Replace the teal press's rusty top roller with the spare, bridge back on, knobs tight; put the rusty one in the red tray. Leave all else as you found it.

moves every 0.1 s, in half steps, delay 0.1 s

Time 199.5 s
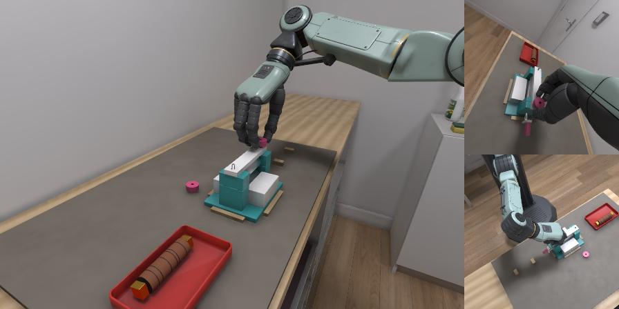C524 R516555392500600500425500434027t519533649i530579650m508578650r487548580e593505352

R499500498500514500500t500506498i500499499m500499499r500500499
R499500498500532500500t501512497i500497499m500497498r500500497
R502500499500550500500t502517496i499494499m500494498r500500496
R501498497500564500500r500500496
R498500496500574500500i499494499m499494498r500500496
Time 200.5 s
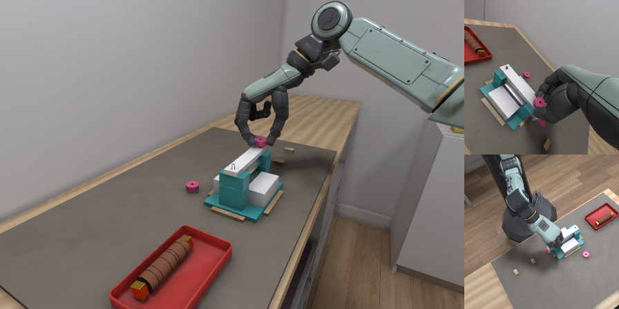C524 R517555392500600499405501531021t518536649i530577649m507575649r487549571e605526330

R497500497502570499500
R497500497502570499500
R496500500502570499500t504515496r500502499
R496498500502570499500
R496500500502572499500
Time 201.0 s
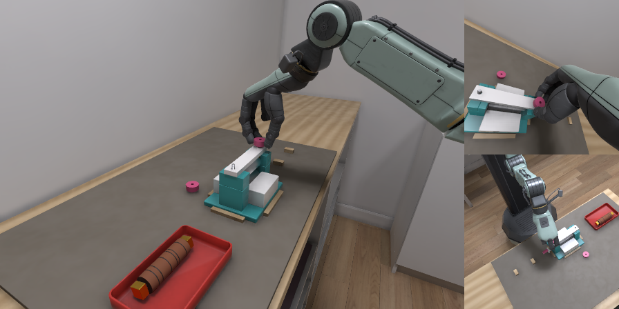C524 R517555391500600500439500580021t518536649i531576650m507575649r487550569e604528323

R496500500500574500500
R496500500500576500500
R496500502501578497500
R496498502501580497500
R496500502501582497500
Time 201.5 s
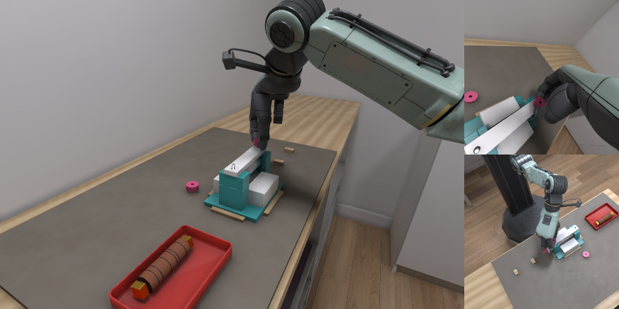C524 R517555391499600500507500600021t518536649i531576650m507575649r487551568e592522322

R496498502499574498500
R499498503500562500500
R499498503502542499500t505515496i498494498r500500499
R499498503499520498500
hold
